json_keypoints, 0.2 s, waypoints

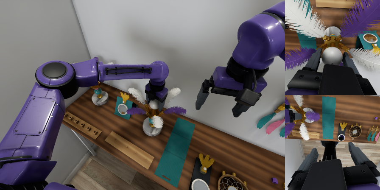R 401 -138 447, 0 0 -100, 0 -100 0, 94. L 540 58 237, 0 0 -100, 43 90 0, 64. Base. Camera 128 19 742, 66 17 -73, 24 -97 0
{"right": {"points": [400.9, -138.5, 567.3, 401.2, -81.5, 447.3, 401.0, -195.5, 447.3]}, "left": {"points": [540.1, 57.9, 357.0, 557.9, 95.7, 236.9, 521.8, 19.7, 237.1]}, "base": [0.0, 0.0, 0.000]}

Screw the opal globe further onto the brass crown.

{"right": {"points": [400.9, -138.4, 567.3, 401.1, -81.4, 447.3, 400.9, -195.4, 447.3]}, "left": {"points": [539.8, 58.9, 357.8, 533.5, 100.2, 237.7, 546.1, 17.0, 237.9]}}
